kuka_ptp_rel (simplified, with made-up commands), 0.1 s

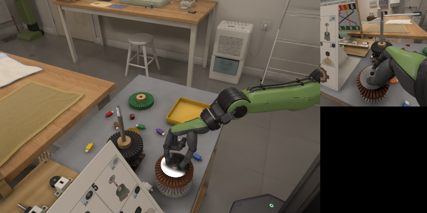R joints -10 -3 101 -40 46, 492 -110 94, 38 48 -79, 81 -59 3, 16, tips 17 24 125, 15 66 126, 7 44 67, -10 42 60. Torso joints 852. Camera 604 251 594, -15 -76 -63, -98 21 -1

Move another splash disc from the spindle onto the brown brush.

PTP_REL {A1 -0.03, A2 -0.01, A3 0.14, A4 -0.10, A5 -0.02}
GRIP(16.1)
SET_thumb({thumb_x 0.0, thumb_y -2.6, thumb_z 0.5})
SET_index({index_x -0.5, index_y 3.1, index_z 0.5})
